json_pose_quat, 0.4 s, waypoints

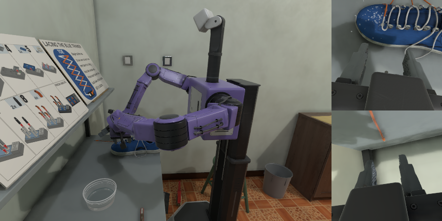R 668 -210 63, 81 -14 -57, 17 99 0, 40. L 509 12 121, 2 -62 -79, -100 -5 1, 60. Base. Camera 379 862 567, -11 -94 -31, -99 10 2
{"right": {"position": [0.668, -0.210, 0.063], "rotation": [0.462, 0.076, 0.883, -0.039], "gripper": 0.040}, "left": {"position": [0.509, 0.012, 0.121], "rotation": [0.229, 0.686, -0.650, 0.234], "gripper": 0.060}, "base": [0.000, 0.000, 0.000]}

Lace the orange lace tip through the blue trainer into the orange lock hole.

{"right": {"position": [0.668, -0.211, 0.063]}, "left": {"position": [0.508, -0.004, 0.088], "rotation": [0.226, 0.679, -0.657, 0.235]}}
